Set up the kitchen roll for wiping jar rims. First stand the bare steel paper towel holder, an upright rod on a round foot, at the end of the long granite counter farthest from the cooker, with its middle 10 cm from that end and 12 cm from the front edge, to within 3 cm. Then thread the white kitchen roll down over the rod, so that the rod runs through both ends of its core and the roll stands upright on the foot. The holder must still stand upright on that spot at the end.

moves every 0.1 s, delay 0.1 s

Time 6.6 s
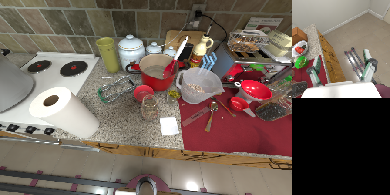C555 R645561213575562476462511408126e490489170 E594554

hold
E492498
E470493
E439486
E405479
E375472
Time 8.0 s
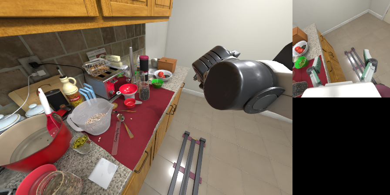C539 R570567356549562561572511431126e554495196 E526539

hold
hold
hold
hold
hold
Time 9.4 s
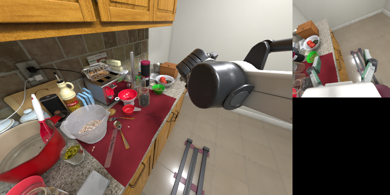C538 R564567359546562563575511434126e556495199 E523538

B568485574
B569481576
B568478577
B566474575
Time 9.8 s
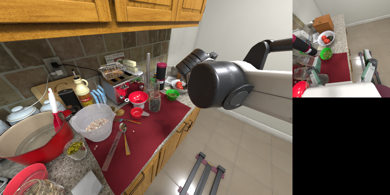C539 R564567359546562563575511434126e555495198 E523538

B561472572
B555471567
B547472561
B539474553
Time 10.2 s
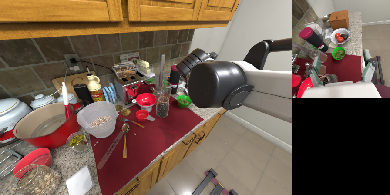C538 R564567359547562563575511434126e555495199 E523538

B532477544
B524482533
B515487522
B507493511
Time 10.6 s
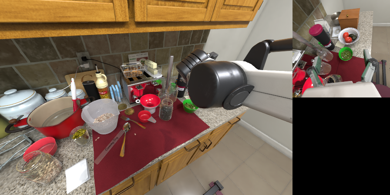C539 R564567359546562563575511434126e555495198 E523538

hold
hold
hold
hold
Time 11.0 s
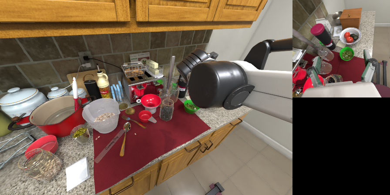C538 R564567359546562563575511435126e555495198 E523538

hold
hold
R496498505498497501460
R492495510496494501460
R487491518494489502460
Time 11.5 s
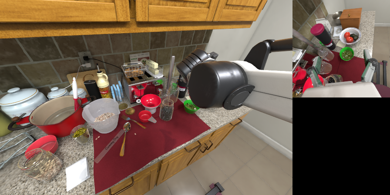C538 R563567359545563563576511436123e555495199 E523538

R483489524492486502460
R477485532491481501460
R472483539491478500465
R469482547493474499500
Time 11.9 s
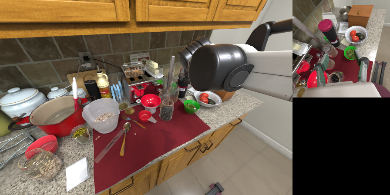C538 R557563368533570563586506449070e554494206 E523538

R469484553495474498500
R474490557498476497500
R479496557500480497500
R487503551502486498500
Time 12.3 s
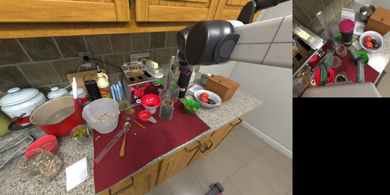C538 R547558386516573566597501475056e552493221 E523538

R493507544502491499500
R497509535502495500500
R498509527501497500500
R499506517
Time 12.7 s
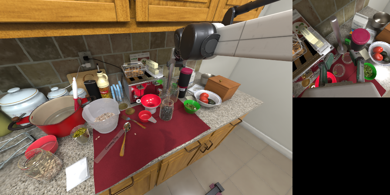C538 R545560400510572569599500486056e551494233 E523538

R500503508500499500500
hold
R500500500
hold
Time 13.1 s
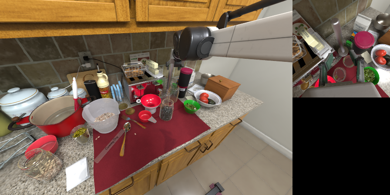C538 R545561403509572569599500487056e550494235 E523538

R499501501
R497505507
R495510516
R498517528
R503522537
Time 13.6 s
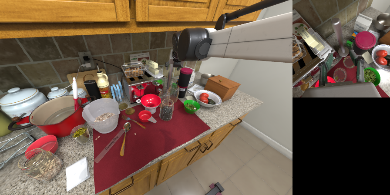C538 R543563407509572569599500487056e550495240 E523538

R509525543
R511525544
R510522540
R507519534
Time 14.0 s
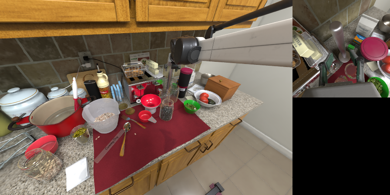C538 R546571421509572569599500487056e549499256 E523538

R504515526
R502512519
R501507511
hold
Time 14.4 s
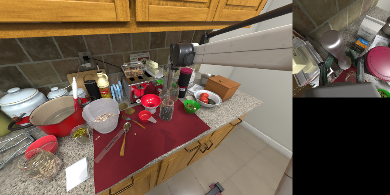C538 R548577430509572569599500487056e549502264 E523538

R500501501
hold
hold
R500500500500499500460
R500500500500499500460
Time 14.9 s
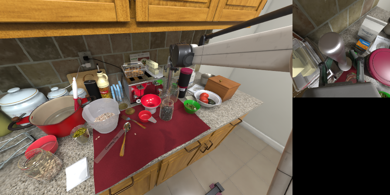C538 R548577430509572569599500487056e549502264 E523538

R500500500500500500460
hold
hold
R500500500500500500460
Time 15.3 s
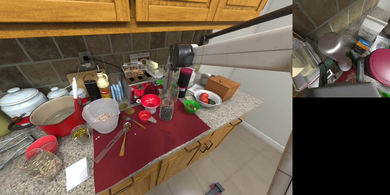C538 R548577430509572569599500487049e549502264 E523538

R500500500500500500460
R500500500500500500470
hold
hold
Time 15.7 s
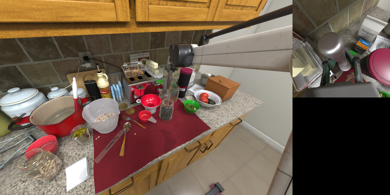C538 R548577430509572569599500487027e549502264 E523538

R500498500
R501490499501500500500
R501480497502499500500
R501468493505499499500
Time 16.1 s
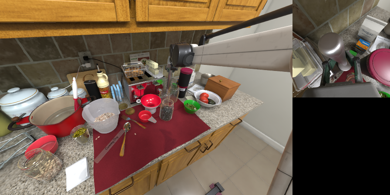C539 R548576430509572569599500487027e549502263 E523538

R500461489508499499500
R499463488510499498500
R498470489510499499500
R498482493507500499500
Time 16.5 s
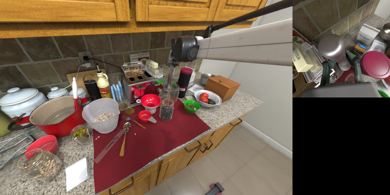C538 R548564427509565575599500488027e550499254 E523538

R499492497504500500500
R499497499
hold
hold
